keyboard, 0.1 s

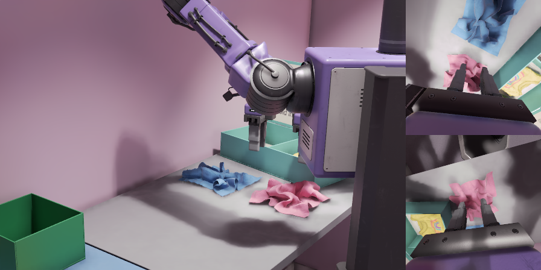R 284 486 1438, 0 100 0, -63 0 -78, 34. L 160 485 1536, 0 100 0, 44 0 90, 35. Base. Camera 625, 1 29 96, 100 -2 0

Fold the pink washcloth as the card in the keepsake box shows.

R> a4 f12 s14 q1 x5 L> f12 s16 q3 x4
